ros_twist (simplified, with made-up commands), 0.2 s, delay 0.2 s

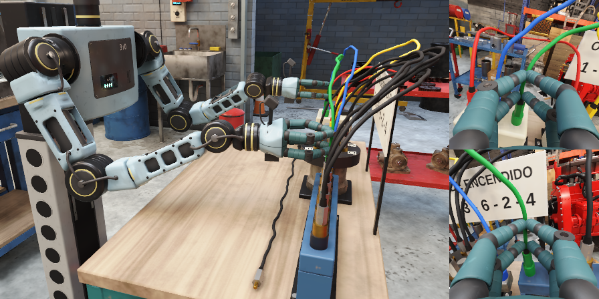R 693 -144 185, 99 15 1, 15 -98 -14, 0, tips 19 -4 131, 19 9 132, -19 12 133, -19 -6 132. L 667 307 203, 99 10 -3, 10 -98 18, 0, tips 19 8 129, 19 -2 130, -19 -13 132, -19 4 131. Base. Camera 705 -871 417, -28 90 -34, 95 30 0

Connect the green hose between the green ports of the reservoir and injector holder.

right_twist: {linear: {x: -0.020, y: -0.006, z: 0.003}, angular: {x: -0.07, y: 0.46, z: -0.01}}
right_gripper: {position: 0.000}
right_thumb: {thumb_x: 0.000, thumb_y: -0.161, thumb_z: 0.075}
right_index: {index_x: 0.000, index_y: 0.205, index_z: 0.133}
right_middle: {middle_x: 0.000, middle_y: 0.198, middle_z: 0.130}
right_ring: {ring_x: 0.000, ring_y: -0.205, ring_z: 0.130}
left_twist: {linear: {x: -0.020, y: -0.002, z: 0.005}, angular: {x: -0.06, y: 0.45, z: 0.01}}
left_gripper: {position: 0.007}
left_thumb: {thumb_x: 0.000, thumb_y: 0.090, thumb_z: 0.035}
left_index: {index_x: 0.000, index_y: -0.144, index_z: 0.063}
left_middle: {middle_x: 0.000, middle_y: -0.130, middle_z: 0.060}
left_ring: {ring_x: 0.000, ring_y: 0.150, ring_z: 0.067}
cmd_vel: {linear: {x: 0.000, y: 0.000}, angular: {z: 0.00}}
